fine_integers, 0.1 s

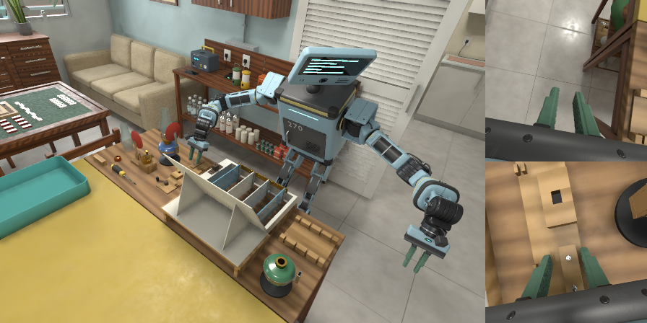R 546 -404 54, 37 1 -93, 3 -100 1, 42. L 577 662 191, 46 1 -89, 0 -100 -1, 22. Base. Camera 1344 508 942, -65 -47 -59, -63 78 7
54578,-40404,5376,-30828,-500,-5985,4169,57732,66234,19137,-30478,-51,-7350,2184,0,0,0

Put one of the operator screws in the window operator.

54714,-40439,4476,-30830,-495,-5996,1969,57729,66235,19123,-30483,-40,-7348,2184,2,-16,-1
